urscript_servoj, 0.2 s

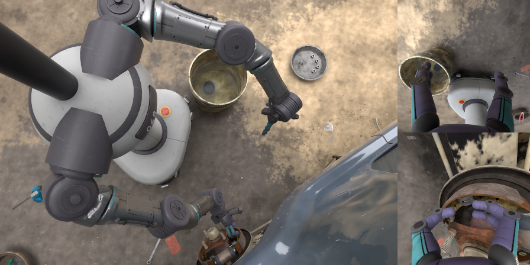R joints 53 13 47 40 17 57 -14, 426 -272 369, 67 -56 -49, 11 -58 81, 21, tips 0 -17 84, 8 16 85, -8 15 85. L joints 83 10 52 46 114 58 -58, 432 121 475, 0 0 -100, 0 -100 0, 83, tips 0 50 96, 8 -49 97, -8 -49 97. Torso joints 16. Camera 239 -79 1272, -2 13 -99, 97 23 1
servoj([0.9271, 0.2278, 0.8216, 0.6926, 0.2887, 0.9909, -0.2462]) # right
rq_move(190) # right
set_thumb([0.000, -0.017, 0.084]) # right
set_index([0.008, 0.016, 0.085]) # right
set_middle([-0.008, 0.015, 0.085]) # right
servoj([1.4555, 0.1678, 0.9134, 0.8115, 1.9911, 1.0131, -1.0100]) # left
rq_move(0) # left
set_thumb([0.000, 0.050, 0.096]) # left
set_index([0.008, -0.049, 0.097]) # left
set_middle([-0.008, -0.049, 0.097]) # left
set_torso([0.016])

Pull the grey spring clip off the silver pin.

servoj([0.9183, 0.2196, 0.8225, 0.6621, 0.2918, 0.9727, -0.2513]) # right
rq_move(179) # right
set_thumb([0.000, -0.019, 0.084]) # right
set_index([0.008, 0.018, 0.085]) # right
set_middle([-0.008, 0.017, 0.085]) # right
